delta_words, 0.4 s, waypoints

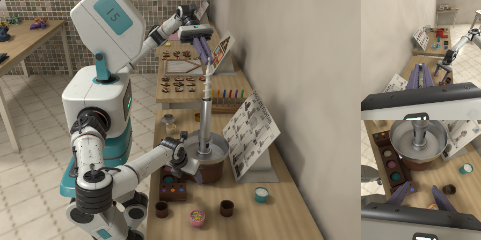R 37 779 867, 24 87 44, 87 0 -48, 78. L 105 377 1060, 32 50 -80, -93 0 -37, 11. Base. Camera 910, 0 51 86, 100 0 0

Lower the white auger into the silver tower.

R right 0 L down 82 away 1 tipaway 0 close 10 B500500500
